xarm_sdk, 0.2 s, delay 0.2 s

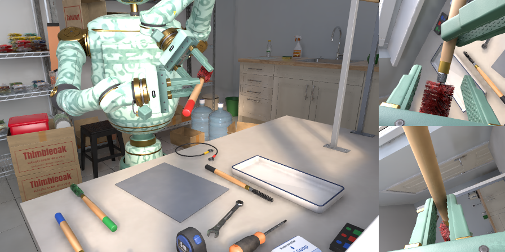R 605 104 340, 9 99 6, -20 7 -98, 15. L 554 134 357, 52 52 -68, -43 -52 -74, 54. Base. Camera 1294 -78 462, -93 22 -31, 24 97 -2
right.set_servo_cartesian([604.9, 104.0, 339.8, -86.7, 12.1, -4.3])
right.set_gripper_position(118)
left.set_servo_cartesian([554.1, 134.5, 357.0, -132.6, -2.9, -42.5])
left.set_gripper_position(414)
base.move(0.0, 0.0, 0.0)

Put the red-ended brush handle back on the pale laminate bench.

right.set_servo_cartesian([604.6, 103.1, 339.5, -87.0, 12.3, -4.2])
right.set_gripper_position(0)
left.set_servo_cartesian([536.6, 112.0, 383.3, -132.6, -2.8, -42.0])
left.set_gripper_position(453)
